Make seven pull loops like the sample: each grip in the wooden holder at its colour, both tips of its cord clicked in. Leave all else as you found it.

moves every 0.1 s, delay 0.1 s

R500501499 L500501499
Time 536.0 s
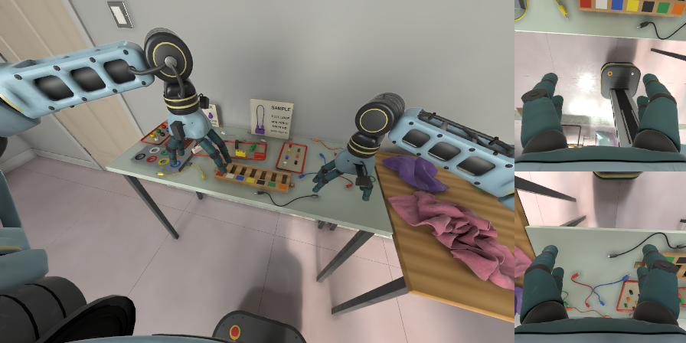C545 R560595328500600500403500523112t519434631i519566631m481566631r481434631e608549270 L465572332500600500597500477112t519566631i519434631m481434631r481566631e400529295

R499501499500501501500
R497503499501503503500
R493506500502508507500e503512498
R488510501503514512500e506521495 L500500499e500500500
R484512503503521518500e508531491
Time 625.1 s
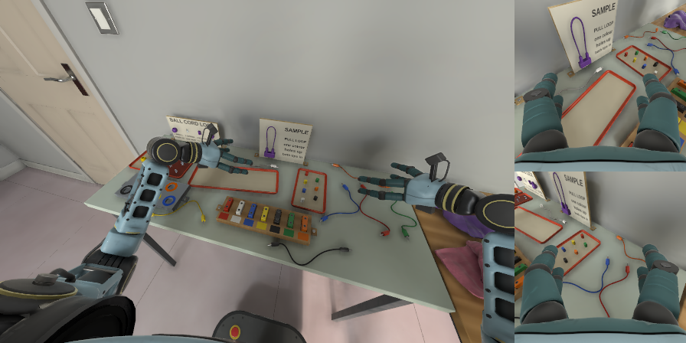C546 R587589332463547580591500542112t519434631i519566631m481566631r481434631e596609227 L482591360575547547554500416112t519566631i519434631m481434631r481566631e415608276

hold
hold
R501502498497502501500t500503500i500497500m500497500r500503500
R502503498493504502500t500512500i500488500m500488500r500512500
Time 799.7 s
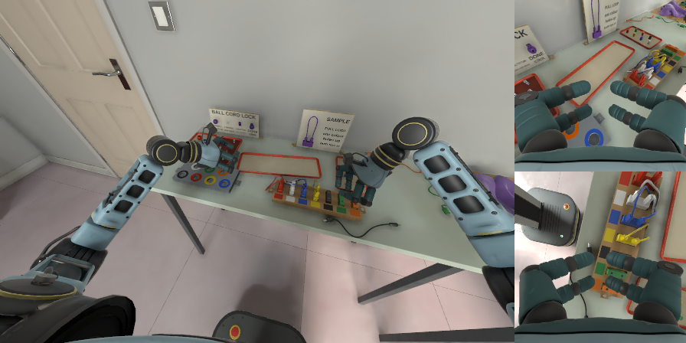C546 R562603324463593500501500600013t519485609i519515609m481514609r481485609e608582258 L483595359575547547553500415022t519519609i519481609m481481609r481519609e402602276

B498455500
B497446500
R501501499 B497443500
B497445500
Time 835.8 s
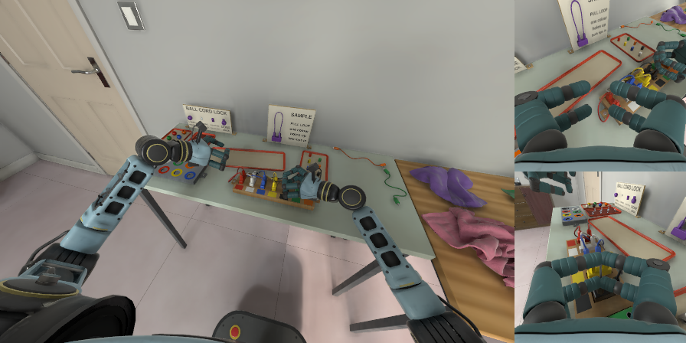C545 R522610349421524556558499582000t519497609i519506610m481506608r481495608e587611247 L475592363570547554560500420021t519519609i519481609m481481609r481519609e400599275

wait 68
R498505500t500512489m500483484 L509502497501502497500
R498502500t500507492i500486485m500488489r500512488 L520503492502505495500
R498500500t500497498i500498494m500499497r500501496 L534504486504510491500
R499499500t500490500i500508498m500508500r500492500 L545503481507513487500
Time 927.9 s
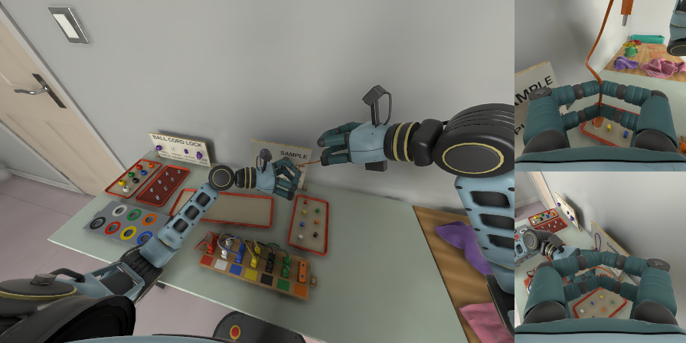C544 R536556333447550568579501561000t519497610i519506611m481505610r481495610e608582261 L531588335599509510510501400000t519505609i519493609m481494609r481506609e428612278

R500492499 L500492499
hold
hold
hold
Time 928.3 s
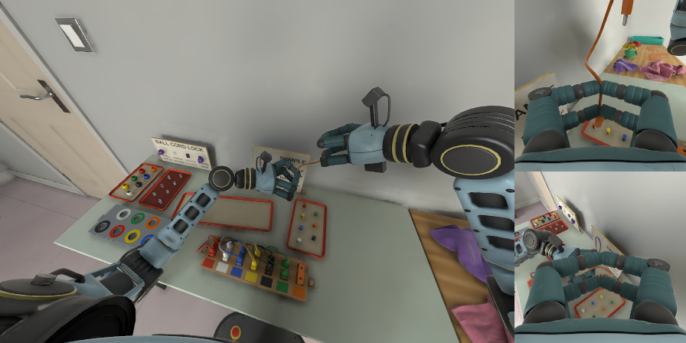C545 R534559333448551569580501560000t519497610i519506611m481505610r481495610e605584259 L528591335599510508508501400000t519505609i519493609m481494609r481506609e425615279

hold
B497500500
B486501500
B471502500
B457502500
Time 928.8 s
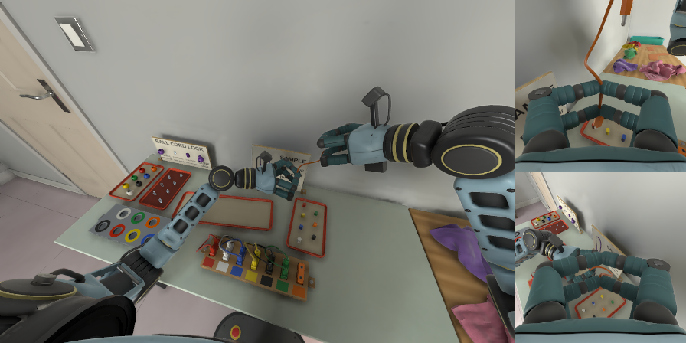C545 R534559332448551569580501560000t519497610i519506611m481505610r481495610e604584257 L528591334599510508508501400000t519505609i519493609m481494609r481506609e425615278

B447503500
B440503500
B438504499
B440503499
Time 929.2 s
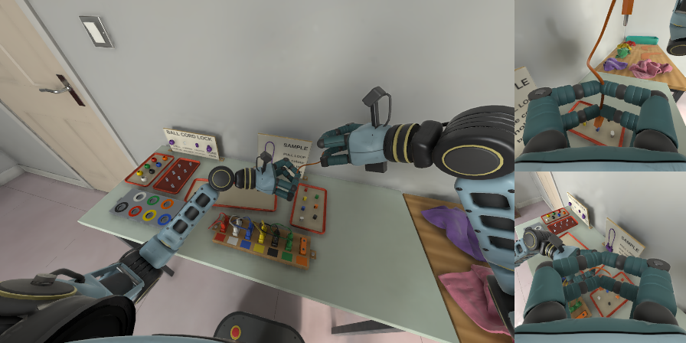C545 R536558327448551569580501560000t519497610i519506611m481505610r481495610e606583254 L530590330599510508508501400000t519505609i519493609m481494609r481506609e427614274

B447503500
B458502500
B471502500
B486501500
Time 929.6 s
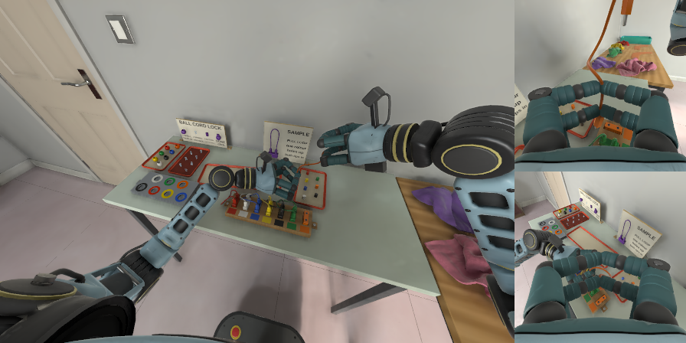C545 R540560329447550568579500561000t519497610i519506611m481505610r481495610e612585257 L535591331599509509509501400000t519505609i519493609m481494609r481506609e432616275

hold
hold
hold
hold
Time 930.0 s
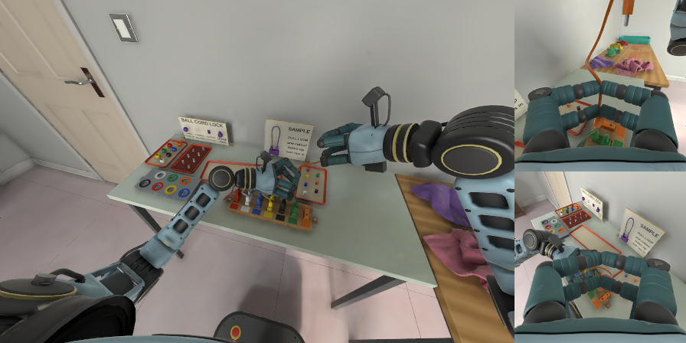C544 R537558332448551569580501560000t519497610i519506611m481505610r481495610e608583258 L531589334599510508508501400000t519505609i519493609m481494609r481506609e428613278

hold
hold
hold
hold
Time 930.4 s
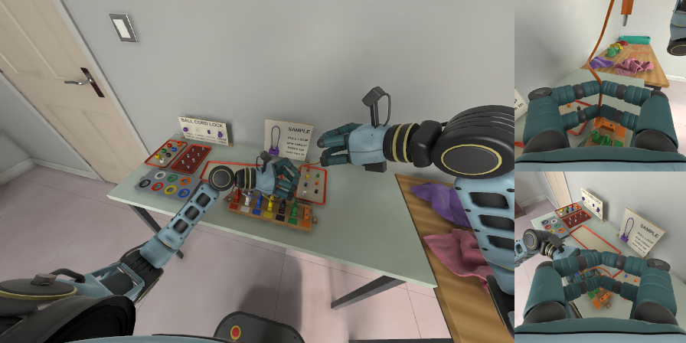C544 R537557331448551569580501560000t519497610i519506611m481505610r481495610e608583258 L531589334599510508508501400000t519505609i519493609m481494609r481506609e428613277

hold
R501502498
R506507497501500501500 L500502500500500501500
R512515496502500502500 L501504500500501502500
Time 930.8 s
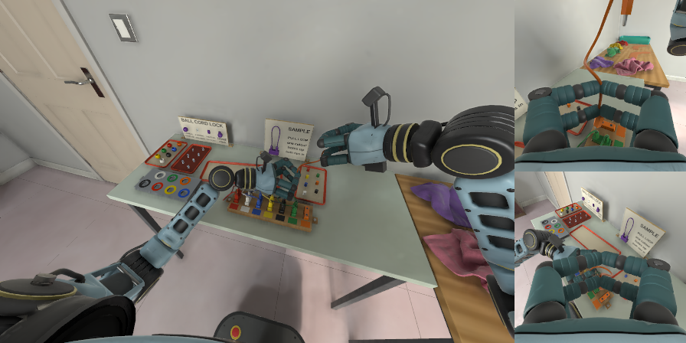C544 R537557331448551569580501560000t519497610i519506611m481505610r481495610e608583258 L531589333599510508508501400000t519505609i519493609m481494609r481506609e428613277

R521525494504500503500 L502506501500501503500
R527534492506500504500 L504508501500502503500
R530540491507500504500 L507509501500502504500
R529542491507499504500 L510509500500502504500
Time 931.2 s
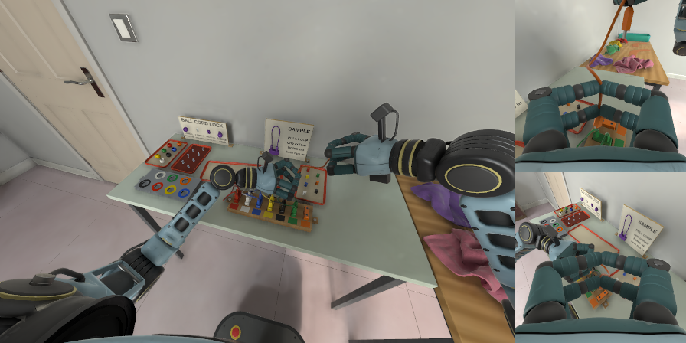C544 R543564330446546570580501560000t519497610i519506611m481505610r481495610e611587247 L532591334599512507507501400000t519505609i519493609m481494609r481506609e428613278

R527542493507499504500 L513509499500502505500
R524543494507500505500 L515510499499502505500
R521543495506500505500 L518510499499502504500
R519543495506500505500 L520510498499503504500
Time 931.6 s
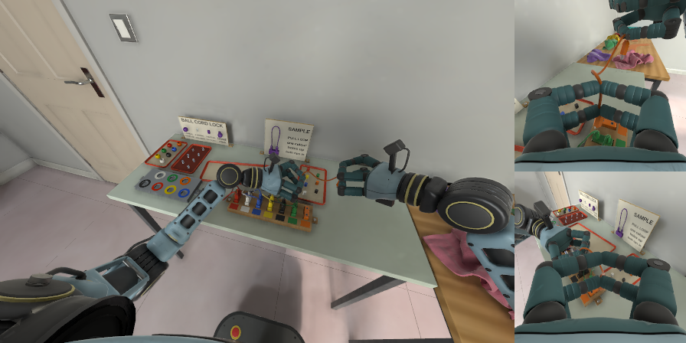C544 R552577328443538573579500561000t519497610i519506611m481505610r481495610e613592227 L535594334598517505505501400000t519505609i519493609m481494609r481506609e431612281

R516543496506500504500 L523509497500503504500
R514543497507500504500 L525511496500503504500
R510540497506501504500 L523515495500502504500
R506537498504501503500 L519522496
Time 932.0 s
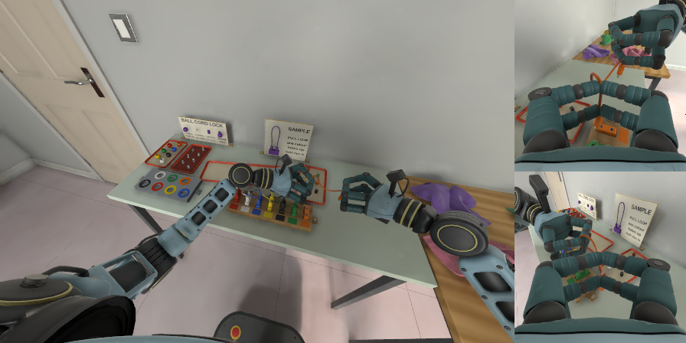C544 R557589327441530575579500562000t519497610i519506611m481505610r481495610e610596215 L542596334598521502502500400000t519505609i519493609m481494609r481506609e436611284

R503534499 L512529497500500502500
R501532499501500500500 L505533498
R500527499 L501530499
R499522499 L500525499
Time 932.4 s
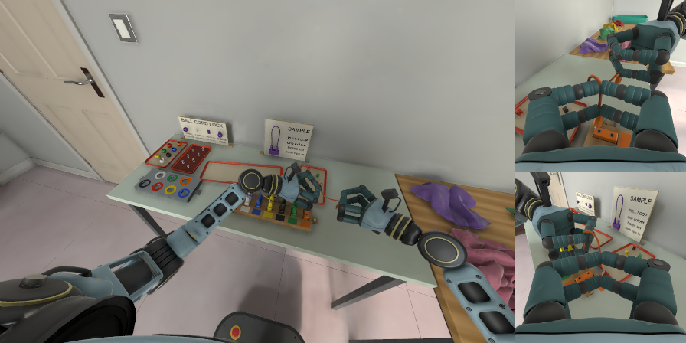C544 R559602326440524577579500561000t519497610i519506611m481505610r481495610e606600210 L548605333597524500500500400000t519505609i519493609m481494609r481506609e439612284

R499513499 L500516499
hold
hold
hold
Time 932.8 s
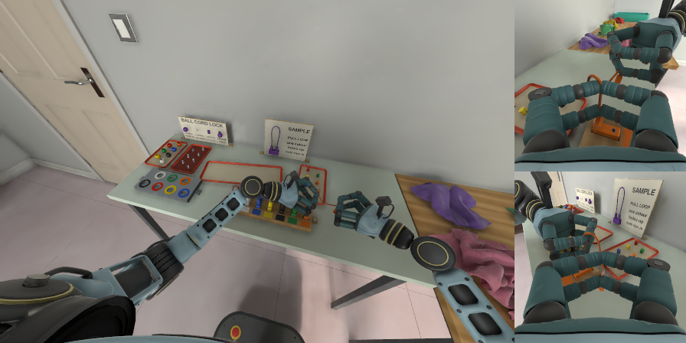C544 R559608326440524576579500562000t519497610i519506611m481505610r481495610e604602209 L548611332597524500500500400000t519505609i519493609m481494609r481506609e439613282

hold
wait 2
R500500500 L499500500
hold
hold
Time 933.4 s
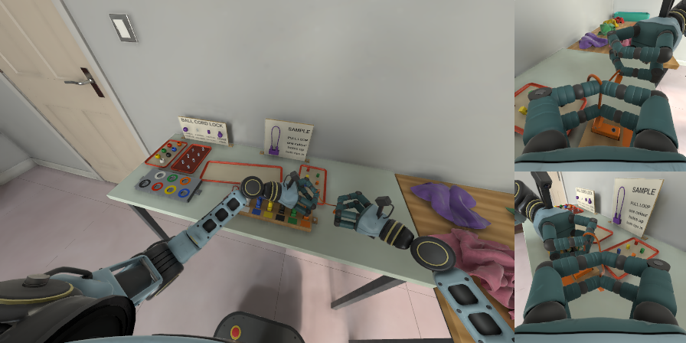C544 R559608326440524576579500562000t519497610i519506611m481505610r481495610e604602209 L548611333597524501501500400000t519505609i519493609m481494609r481506609e439613282

R499501500
hold
hold
hold
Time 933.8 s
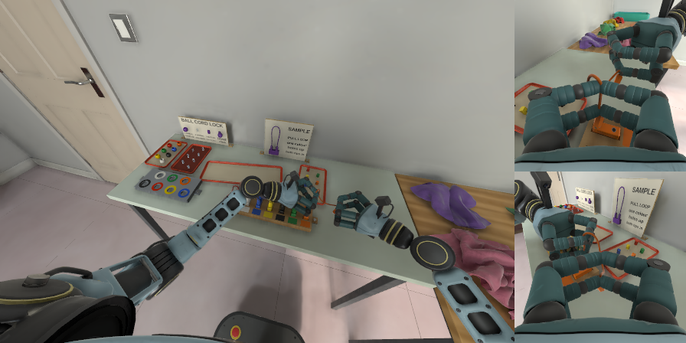C544 R559608327440524576579500562000t519497610i519506611m481505610r481495610e604602209 L548611333597524501501500400000t519505609i519493609m481494609r481506609e439613282

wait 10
L501502498
L502503497
L503504496
L503504496
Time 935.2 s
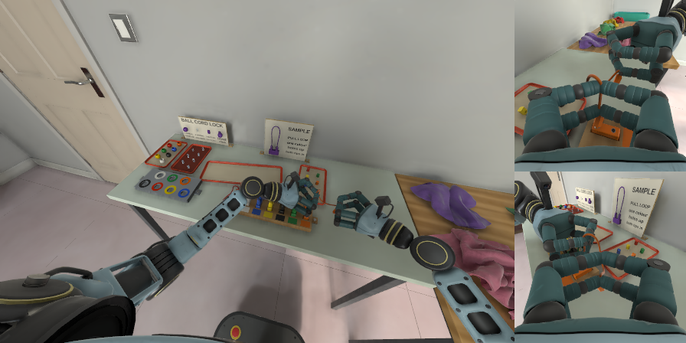C544 R559608327440524576579500562000t519497610i519506611m481505610r481495610e604602209 L549612332597524501501500400000t519505609i519493609m481494609r481506609e440613281

L503505496
L502505498
L502506499
L502505499
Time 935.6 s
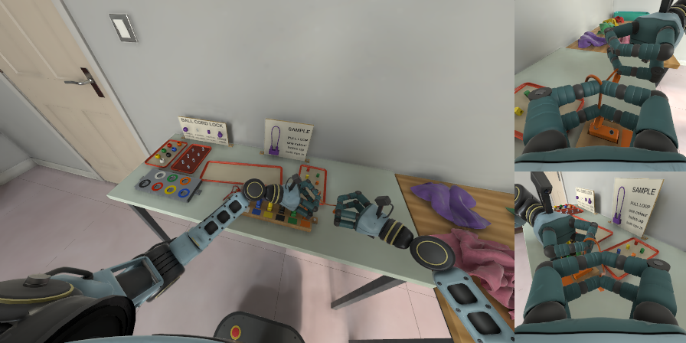C544 R559608327440524576579500562000t519497610i519506611m481505610r481495610e604602209 L550613331597524501501500400000t519505609i519493609m481494609r481506609e440613281

L501506499
L501505499
L500505499
L499505500
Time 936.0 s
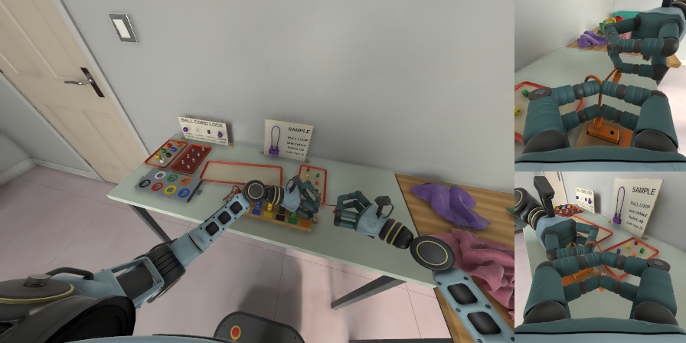C544 R559608327440524576579500562000t519497610i519506611m481505610r481495610e604602209 L550615331597524501501500400000t519505609i519493609m481494609r481506609e441614281

L498504501
L497502503t500494495i500511492m500510492r500490492
L496501504t500492494i500512490m500512491r500488490
L495501505t500491493i500514489m500513489r500486488
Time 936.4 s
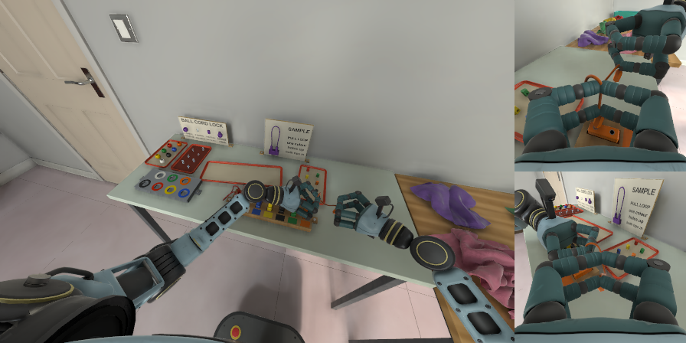C544 R559608327440524576579500562000t519497610i519506611m481505610r481495610e604602210 L550615332597524501501500400000t519505609i519493609m481494609r481506609e441614281

L496502504t500490491i500516486m500515487r500485486
Lt500489490i500517484m500516485r500483484
Lt500488489i500518482m500518483r500482482
Li500518483
